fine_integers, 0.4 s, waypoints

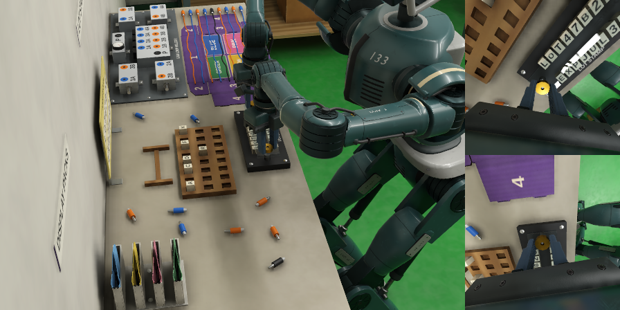R 320 -219 58, 0 0 -100, -100 6 0, 28. L 356 -22 60, -2 2 -100, -95 -30 1, 25. Base. Camera 830 1209 1083, -23 -75 -62, -95 31 -2
32043,-21867,5820,21479,-22918,83,2831,35578,-2226,6026,-25231,18571,390,2495,0,0,0

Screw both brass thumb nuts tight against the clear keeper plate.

32044,-21918,5812,27980,-14393,96,3594,35538,-2307,5993,-30041,9056,286,3595,-19,-8,0
